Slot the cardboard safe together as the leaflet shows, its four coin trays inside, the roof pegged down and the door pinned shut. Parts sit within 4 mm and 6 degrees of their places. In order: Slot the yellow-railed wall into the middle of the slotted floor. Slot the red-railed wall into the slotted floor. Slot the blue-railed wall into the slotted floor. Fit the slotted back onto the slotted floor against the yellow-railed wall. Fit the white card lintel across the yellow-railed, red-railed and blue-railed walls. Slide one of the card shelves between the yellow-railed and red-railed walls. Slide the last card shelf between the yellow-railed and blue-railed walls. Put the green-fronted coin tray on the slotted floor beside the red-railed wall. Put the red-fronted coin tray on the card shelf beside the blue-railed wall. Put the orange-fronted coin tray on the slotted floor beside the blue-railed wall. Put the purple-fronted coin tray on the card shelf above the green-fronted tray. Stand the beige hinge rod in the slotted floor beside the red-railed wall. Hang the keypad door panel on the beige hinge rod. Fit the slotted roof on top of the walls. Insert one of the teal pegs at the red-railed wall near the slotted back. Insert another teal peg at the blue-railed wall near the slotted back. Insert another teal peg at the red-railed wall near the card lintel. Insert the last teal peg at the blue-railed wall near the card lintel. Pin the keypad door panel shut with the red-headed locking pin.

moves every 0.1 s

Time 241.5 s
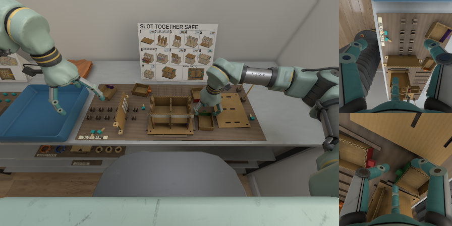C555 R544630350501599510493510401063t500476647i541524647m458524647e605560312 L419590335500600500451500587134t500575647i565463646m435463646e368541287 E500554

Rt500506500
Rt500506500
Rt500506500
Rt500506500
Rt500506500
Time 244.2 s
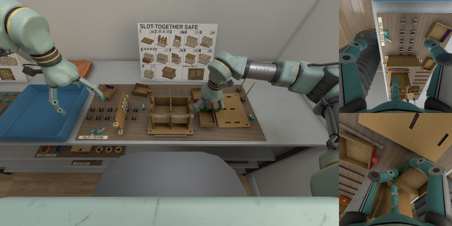C555 R544624350501599510493510401044t500499643i539520647m460520646e605557312 L419590335500600500451500587134t500575647i565463646m435463646e368541287 E500554

R500478499
R500461499
R501450498
R501440499
R500436498500499500500
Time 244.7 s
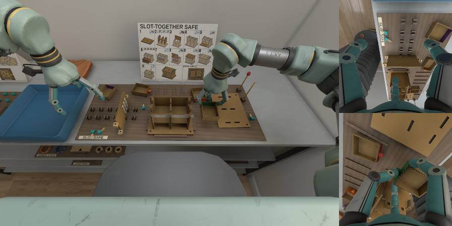C555 R544608350501599511493511401044t500499643i539520647m460520646e606547312 L419590335500600500451500587134t500575647i565463646m435463646e368541287 E500554

R495437494500492500500
R489442488500482500500
R481459479500467500500
R475477473500455500500
R471492469500448501500
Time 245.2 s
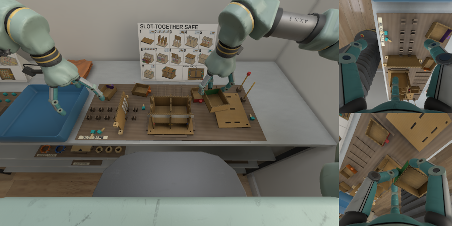C555 R538587345498599511525511404044t500499643i539520647m460520646e605533311 L419590335500600500451500587134t500575647i565463646m435463646e368541288 E500554

R470497468500445501500
R470499467500444501500
R470499467501444501500
R469499467501445501500
R469499467501445501500
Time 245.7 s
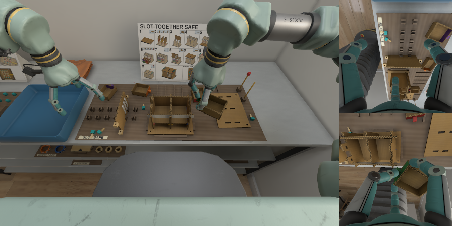C555 R525587331490599506588512454044t500499643i539520647m460520646e600531314 L419590335500600500451500587134t500575647i565463646m435463646e368541288 E500554

R469499468500445500500
R469499468500444500500
R469499468499444500500
R469499467499444501500
R469499467499445501500
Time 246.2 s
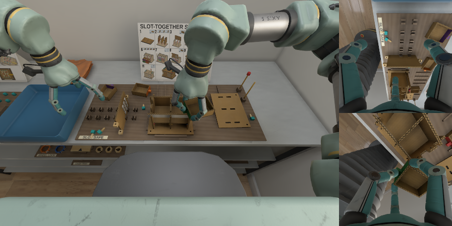C555 R511587318489599496593512534044t500499643i539520647m460520646e587528320 L419590335500600500451500587134t500575647i565463646m435463646e368541288 E500554

R469499468500445501500
R469499468500445501500
R469500468499445501500
R469505467499445501500
R471513469499447501500
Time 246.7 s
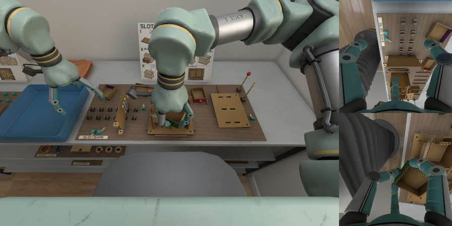C555 R497588304495599488539513591044t500499643i539520647m460520646e569525324 L419590335500600500451500587134t500575647i565463646m435463646e368541288 E500554

R479530476500461501500
R488547486500476501500
R496560493e486543509
R500563497e493549508
R502561499
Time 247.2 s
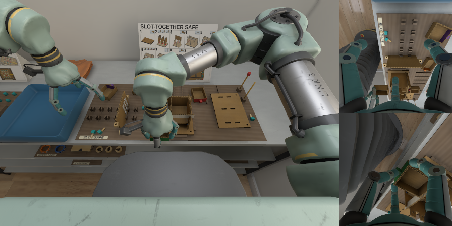C555 R491608298499599486503514599044t500499643i539520647m460520646e557537328 L420590335500600500451500587134t500575647i565463646m435463646e369541288 E500554

R502555500
R501544501
R501531502t500502499
R501517502
R501507501
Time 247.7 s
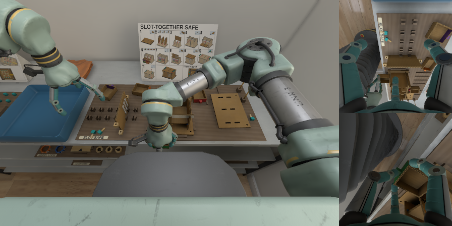C555 R491626299499599486503514599044t500499643i539520647m460520646e556550329 L420590335500600500451500587134t500575647i565463646m435463646e369541288 E500554

hold
hold
hold
R501499502500500499500
R501500505
R501500508500500498500
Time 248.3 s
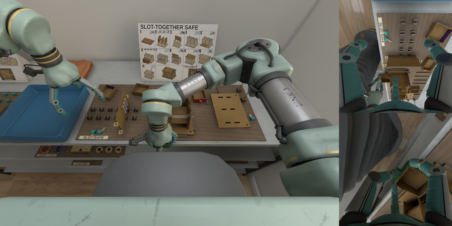C555 R491627301500599486503514599044t500499643i539520647m460520646e556550329 L420590335500600500451500587134t500575647i565463646m435463646e369541288 E500554

R501500511500500499500
R501499514
R502499518
R502499522
R502499524501500500500
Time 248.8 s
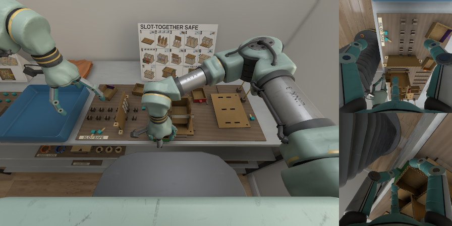C555 R491627308500599486503514599044t500499643i539520647m460520646e557549329 L420590335500600500451500587134t500575647i565463646m435463646e369541288 E500554

R501499521
R501499515
R501499508
R501499503
hold
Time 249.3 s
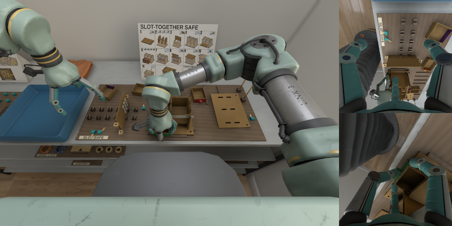C555 R491627314500599487503513599044t500499643i539520647m460520646e558548328 L420590335500600500451500587134t500575647i565463646m435463646e368541288 E500554

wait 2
Rt500501499i494499499m506499499
Rt500499500i500500501m500500501
Rt500498500i501501500m499501500
Rt500497501i502501500m498501500
Rt500496501i503502500m497502500
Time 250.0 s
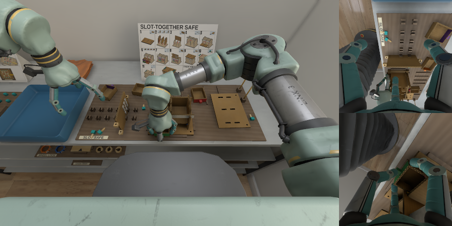C555 R491627314500599487503513599047t500497643i541520647m458521647e558548328 L420590335500600500451500587134t500575647i565463646m435463646e368541288 E500554

Rt500486502i506505500m494505500
Rt500474503i512509500m488509500
Rt500462503i515511500m485511500
Rt500467501i510508499m490507499
Ri503503500m497503500
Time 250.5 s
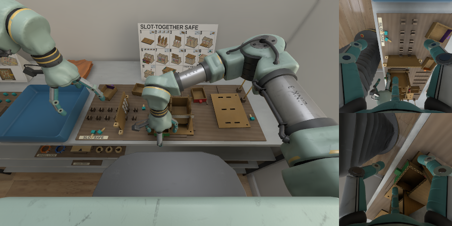C555 R491627314500599487503513599097t500459647i556531647m444531647e558548328 L420590335500600500451500587134t500575647i565463646m435463646e368541288 E500554

Ri497499500m503499500
Rt500497500i495497500m505498500
Ri494497500m506497500
Ri494497500m506497500
Ri494497500m506497500
